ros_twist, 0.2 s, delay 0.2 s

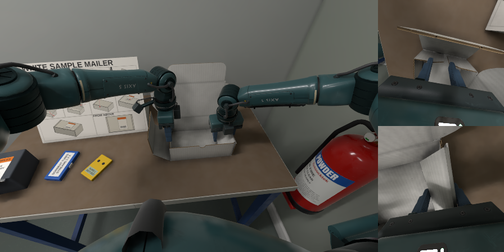R 494 -233 828, 11 -10 -99, -9 -99 9, 54. L 507 -23 880, -6 1 -100, 99 -11 -6, 39. Base. Head -11 45. Camera 108 -16 1306, 70 -14 -70, -20 -98 0

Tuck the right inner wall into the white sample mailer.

right_twist: {linear: {x: 0.000, y: 0.002, z: -0.003}, angular: {x: 0.00, y: 0.00, z: 0.00}}
right_gripper: {position: 0.054}
left_twist: {linear: {x: 0.000, y: 0.000, z: 0.000}, angular: {x: 0.00, y: 0.00, z: 0.00}}
left_gripper: {position: 0.040}
cmd_vel: {linear: {x: 0.000, y: 0.000}, angular: {z: 0.00}}
head: {pan: 0.00, tilt: 0.00}
